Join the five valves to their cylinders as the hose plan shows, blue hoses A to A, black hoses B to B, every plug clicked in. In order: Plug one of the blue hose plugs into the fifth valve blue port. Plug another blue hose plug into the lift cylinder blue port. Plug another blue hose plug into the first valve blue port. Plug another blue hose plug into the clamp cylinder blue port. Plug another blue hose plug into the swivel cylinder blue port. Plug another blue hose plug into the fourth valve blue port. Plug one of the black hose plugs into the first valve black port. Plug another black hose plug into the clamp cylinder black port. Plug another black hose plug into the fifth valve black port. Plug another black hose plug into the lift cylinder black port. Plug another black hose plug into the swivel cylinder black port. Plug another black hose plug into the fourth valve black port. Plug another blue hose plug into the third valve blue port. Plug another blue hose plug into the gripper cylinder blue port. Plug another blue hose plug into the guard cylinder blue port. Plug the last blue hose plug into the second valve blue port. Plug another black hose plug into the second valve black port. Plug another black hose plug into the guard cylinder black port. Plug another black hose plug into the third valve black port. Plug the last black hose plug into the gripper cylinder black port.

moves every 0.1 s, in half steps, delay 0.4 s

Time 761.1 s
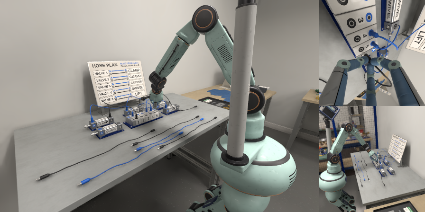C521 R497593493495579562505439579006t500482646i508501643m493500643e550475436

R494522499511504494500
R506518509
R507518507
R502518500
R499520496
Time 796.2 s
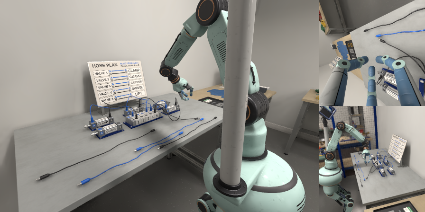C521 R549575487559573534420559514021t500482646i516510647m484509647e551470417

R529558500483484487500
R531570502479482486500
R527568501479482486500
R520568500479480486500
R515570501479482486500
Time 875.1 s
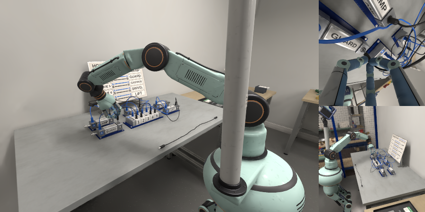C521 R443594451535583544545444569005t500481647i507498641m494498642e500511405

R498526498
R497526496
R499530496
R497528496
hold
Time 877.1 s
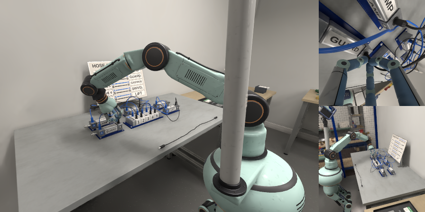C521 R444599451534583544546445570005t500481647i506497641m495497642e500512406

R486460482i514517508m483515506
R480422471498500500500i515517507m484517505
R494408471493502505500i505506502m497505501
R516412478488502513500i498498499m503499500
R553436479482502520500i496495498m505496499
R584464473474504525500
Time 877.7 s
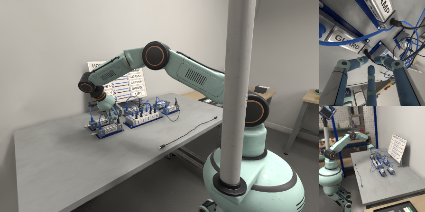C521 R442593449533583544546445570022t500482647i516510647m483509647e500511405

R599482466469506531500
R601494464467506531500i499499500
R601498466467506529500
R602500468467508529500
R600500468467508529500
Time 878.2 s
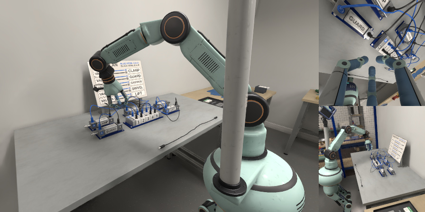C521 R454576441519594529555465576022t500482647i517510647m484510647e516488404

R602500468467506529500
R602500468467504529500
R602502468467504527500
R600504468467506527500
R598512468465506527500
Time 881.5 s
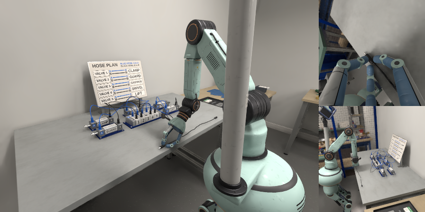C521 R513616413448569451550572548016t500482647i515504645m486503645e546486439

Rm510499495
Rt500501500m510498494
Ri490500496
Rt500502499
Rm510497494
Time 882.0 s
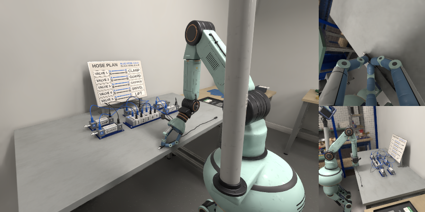C521 R512617412448569451550572548006t500481647i509501642m493501641e545487439

hold
hold
R500458500504492501500
R500418500511482504500
R500416498516476507500i489499495m511497493
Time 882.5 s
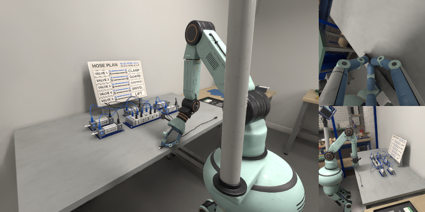C521 R512617412448569451550572548006t500482646i508501643m493501641e546487439

R500436498518470509500i488498494m513496492
R496446503518468511500i487498493m514496491
R495448507518468511500i486497492m515496490
R494448509518468511500i485497492
R493452516519468513500m515496490
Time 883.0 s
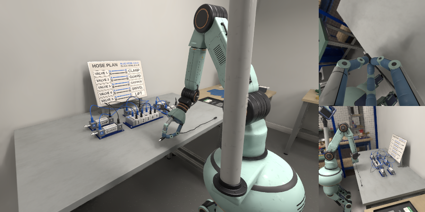C521 R512603412452572450540569561005t500483646i508501643m493501641e551475427

R489458525517470513500
R486464531517470513500
R483472536517470513500
R482480540519470515500
R482488542519470515500
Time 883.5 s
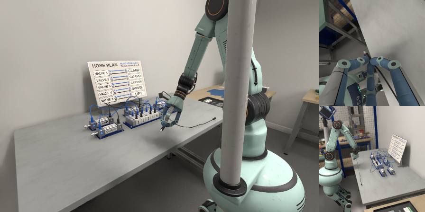C521 R511590415459576450512559580004t500483646i508500643m494500641e559466412

R482494542519472515500
R480498543521472514500
R480500543522472516500
R482500542522474516500
R484500542522476516500
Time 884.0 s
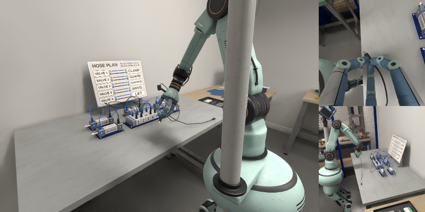C521 R507584426462580453481543588004t500483646i508500643m494500641e559465411

R483498540524476518500
R483500538524476518500
R483500538524476516500
R483500540525476515500
R483500538526476517500
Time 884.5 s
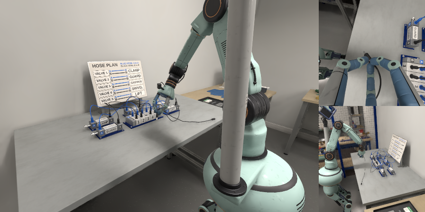C521 R502584437462582458456523587004t500483646i508500643m494499641e557467414

R485500536526478517500
R485498536525478515500
R485498536527480515500
R485500536528480517500
R487500535528480517500
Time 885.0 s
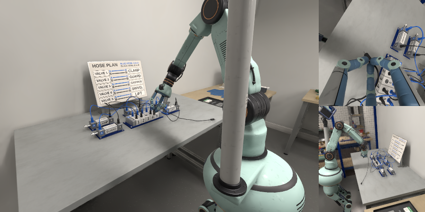C521 R497584449456584469434493574004t500483646i508500643m494499641e556468417

R487500535529480515500
R485500536529480515500
R486500533529482515500
R486500533531482514500
R486502533531482512500
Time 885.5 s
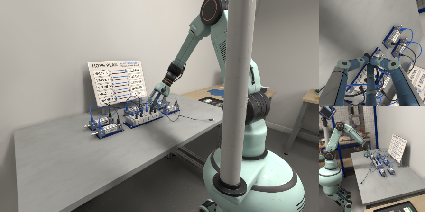C521 R493584458449584479424468557004t500483646i508500643m494499641e556469418

R486502533531482512500
R483506538531482512500
R482512544531484512500
R479536549524488509500
R481556547517492505500
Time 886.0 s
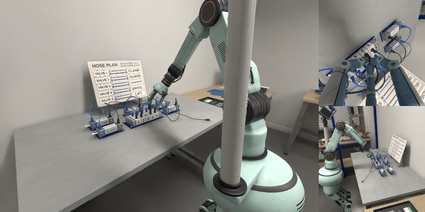C521 R488584468441580494422444527004t500483646i508500643m494499641e555470420

R488542531
hold
R500500500
hold
hold
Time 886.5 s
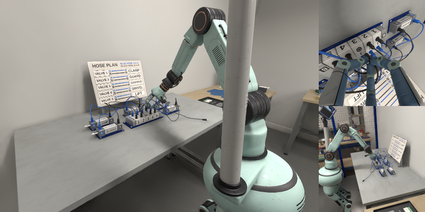C521 R483591480435576502424435506004t500483646i508500643m494499641e551477429

hold
hold
hold
R502504498502502498500
R504510497505502495500
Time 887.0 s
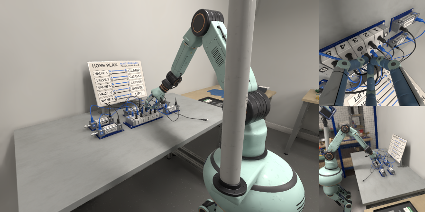C521 R483593481435576503425435505004t500483646i508500643m494499641e550478431

R505512495505502493500
R504512497503504493500
R496512503
R491516508502502498500
R495518507
R500518502
R504520499
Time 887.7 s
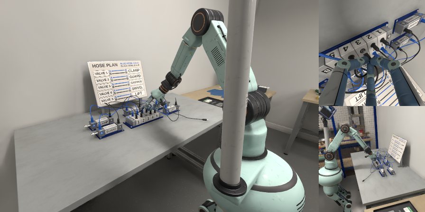C521 R484595480438578507422438504004t500483646i508500643m494499641e550478430

R502524500
R502526502
R504530501i485495491m515494490
R504528499i485494491m515493490
R502522502
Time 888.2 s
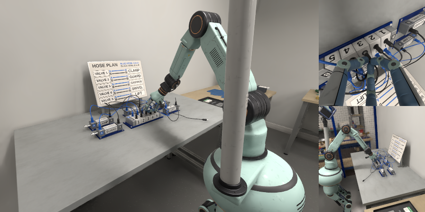C521 R483599481439579508422438505004t500483646i508501643m494500641e548480432

R502520502
R500514500
R496504499
R492496500
R494492499
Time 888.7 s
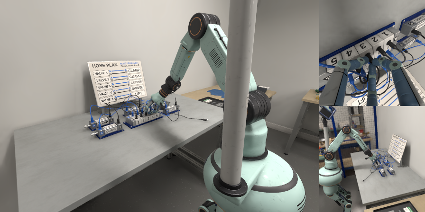C521 R484601481438578508422438504007t500483646i509505644m494505642e547481433

R496492499i485496492
R498494500i485498492m516497490
R500494500
Ri484499491m517498489
hold
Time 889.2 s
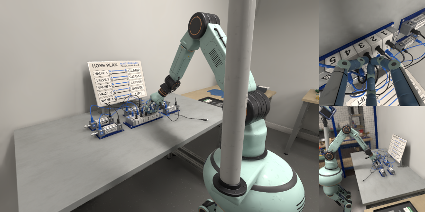C521 R483600481439579508421438505004t500483646i508500643m494500641e548481432

Rt500499501i503506502m496507503
R502498500i511511504m485513507
R504492499i513513504m484516507
R522462498i509510503m484514506
R542428496500498498500i501502500m490509503
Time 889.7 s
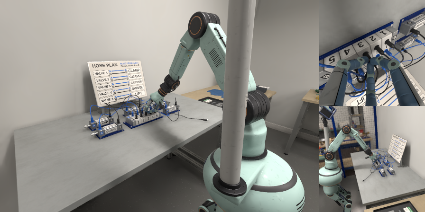C521 R483600481439579508421439505005t500482646i508499643m495498641e547480432

R544408495498498490500i497499500
R540408498496500482500m498501501
R558432505496500470500i498498500m505495499
R584462510494500460500m507493498
R598482513495502454500
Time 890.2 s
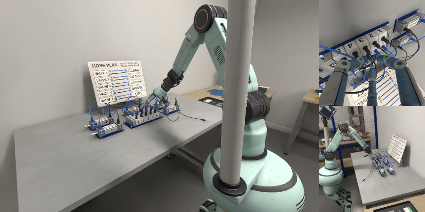C521 R488589481440579507421439504029t500481647i518511647m478515649e552475427

R605494514495502452500
R603498514495502452500m502499499
R603500514494502450500
R603502514496500450500
R603502514497500452500
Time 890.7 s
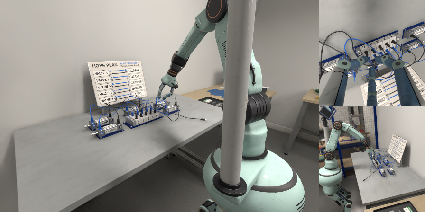C521 R509576483467594505406466506022t500481647i516509647m483510647e560467416

R602502512495502452500
R602502512495502452500
R603506514497500452500
R602512512496500450500
R592532512494500450500
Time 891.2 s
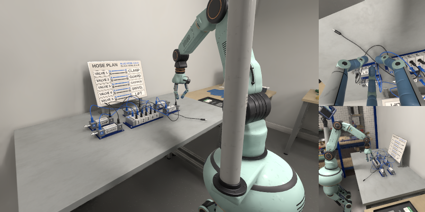C521 R537576486508600501401508507021t500481647i516509647m484510647e561467417

R580556511495502452500
R555582507497502454500
R529600504498500458500
R511606502498498468500
R502602500498500480500
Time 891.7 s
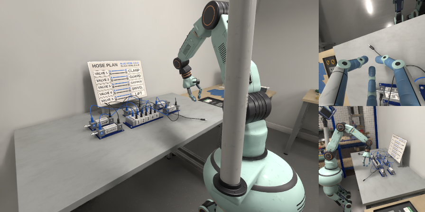C521 R564580489549587496413549507021t500481647i516509647m484510647e559472426

R500564498
hold
hold
hold
hold
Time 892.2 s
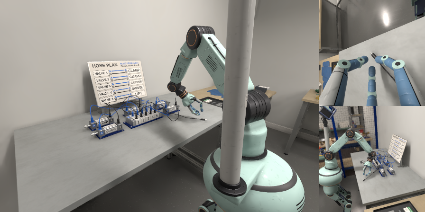C521 R571605490571570493431572506021t500481647i516509647m484510647e548491445

hold
hold
R526512509500504500500
R548524517500508498500
R543536512
R524538506
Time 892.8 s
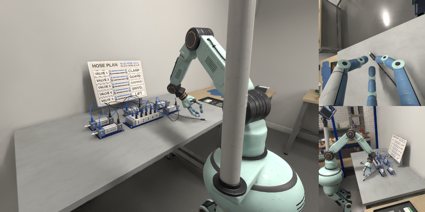C521 R571606490571570494430572506021t500481647i516509647m484510647e547493446

R510524510
R506508521
R506500529
R504500528
hold
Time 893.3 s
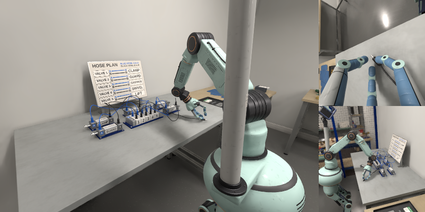C521 R579613492572569491431572508021t500481647i516509647m484510647e550498451

R496498499
R477484496
R458472502
R448466504
R450466506
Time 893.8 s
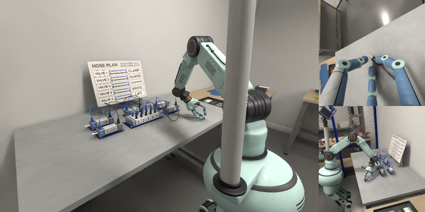C521 R580614498572569491431572508021t500481647i516509647m484510647e551501454

R468480502
R490494502
hold
hold
hold
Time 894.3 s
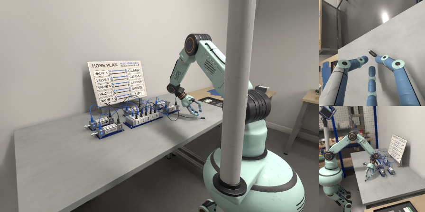C521 R570607498572569491431572508021t500481647i516509647m484510647e547499451

R525526493500486500500
R546550487502474500500
R540552488500480502500
R524540495
R510524500
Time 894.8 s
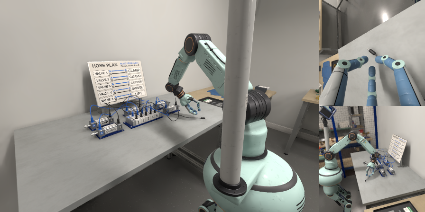C521 R568606499572569491431572508021t500481647i516509647m484510647e547499450

R502512500
Ri501505501
R502508500m499506502
Ri502507502m498507503
Ri502508502m498508503
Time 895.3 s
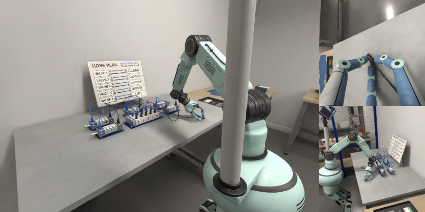C521 R576616497572570501430572499018t500481647i515505646m485506645e548500452

Ri489498499m511498499
Ri482494490m519494489
Ri484495491
Ri491498495m509499494
Rt500501499i491500496m510500495
Ri492500497
hold
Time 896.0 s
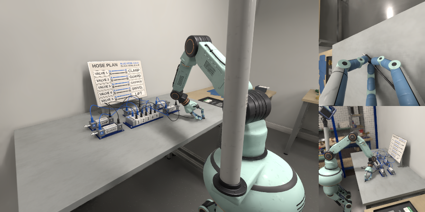C521 R576617497572570501430572499007t500481647i508501643m492501643e548500452

Rm511498494
hold
Ri492499496
hold
hold
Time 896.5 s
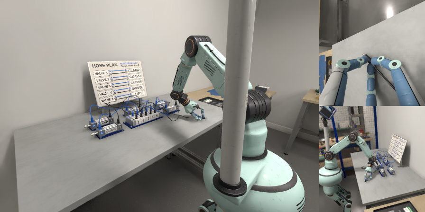C521 R576617497572570500430572499007t500482646i509501643m492501642e548501453

R500454500503500505500
R502408500506502511500
R504390497510506520500
R504396499512506528500
R502396502511508533500
R500398502511508535500
R495402507511508536500
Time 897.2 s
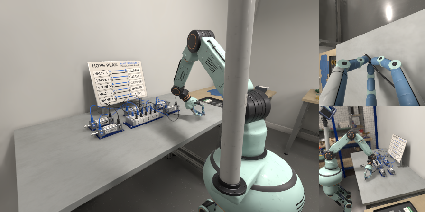C521 R576608497569573502427569501007t500482646i509501643m492501642e551492447

R487406517511510535500
R469424537509510535500
R451444553509510535500
R441468563509510535500
R436486568509508537500
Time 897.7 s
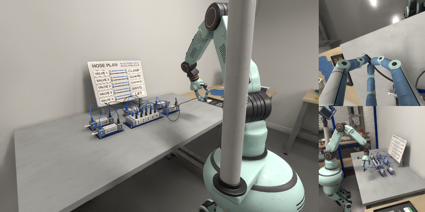C521 R576580498544590507411543513007t500482646i509501643m492501642e564471426

R435498572507508537500
R435502572507510537500
R435502572507510537500
R434502570507510537500
R434504570505510538500
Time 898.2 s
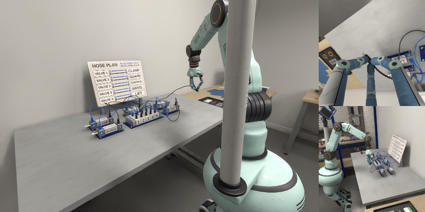C521 R562567512514598513404510524007t500482646i509501643m492501642e567470426

R434504570505508538500
R432506571503508538500
R434508570503510538500
R436522568503510538500
R441538563502508538500
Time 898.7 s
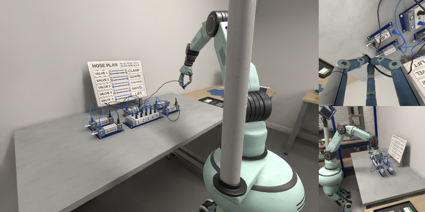C521 R543567531482597518409477533007t500482646i509501643m492501642e567478438

R453566550502508538500
R468588535502506532500
R484604520500504522500
R495604507501504514500
R500570500
